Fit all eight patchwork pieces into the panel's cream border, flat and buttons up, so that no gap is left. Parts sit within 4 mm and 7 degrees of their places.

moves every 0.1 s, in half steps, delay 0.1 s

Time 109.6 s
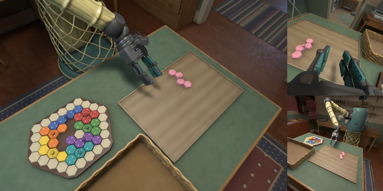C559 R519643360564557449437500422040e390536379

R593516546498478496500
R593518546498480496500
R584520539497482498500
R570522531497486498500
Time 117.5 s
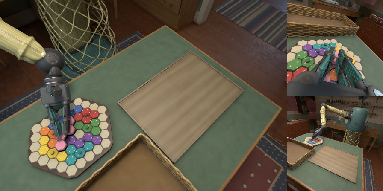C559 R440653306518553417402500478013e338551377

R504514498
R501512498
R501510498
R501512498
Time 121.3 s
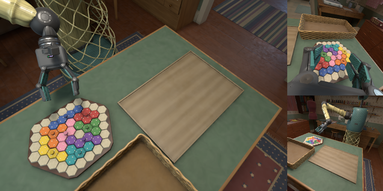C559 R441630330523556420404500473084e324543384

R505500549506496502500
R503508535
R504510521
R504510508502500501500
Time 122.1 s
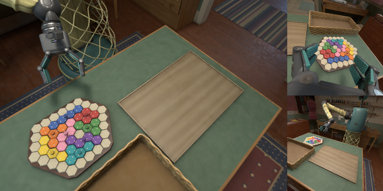C559 R442629343524560424405500470100e322542386

hold
hold
hold
hold
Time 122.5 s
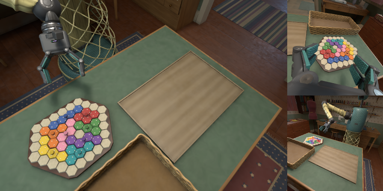C559 R442629343524560424405500470100e322542386

hold
hold
hold
hold
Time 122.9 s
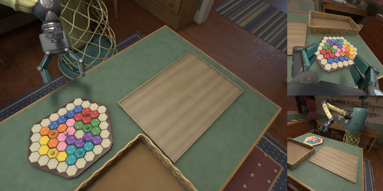C559 R442629343524560424405500470100e322542386

done
